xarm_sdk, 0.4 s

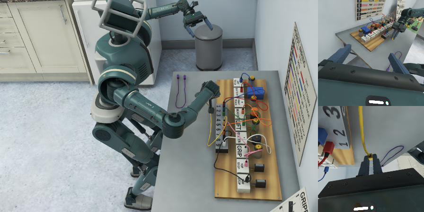R 412 -25 74, -17 56 -81, -92 -39 -7, 12. L 391 376 225, 53 -76 -39, -82 -57 1, 110. Base. Camera 474 -1379 1293, -16 72 -67, 99 12 -11
right.set_servo_cartesian([412.3, -25.5, 73.7, -174.9, 35.2, -64.1])
right.set_gripper_position(93)
left.set_servo_cartesian([391.0, 376.5, 224.7, 179.3, -67.0, -54.4])
left.set_gripper_position(850)
base.move(0.0, 0.0, 0.0)

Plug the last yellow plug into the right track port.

right.set_servo_cartesian([467.0, -16.3, 151.1, -171.3, 9.7, -53.5])
right.set_gripper_position(1)
left.set_servo_cartesian([390.9, 376.8, 224.5, 179.2, -67.0, -54.4])
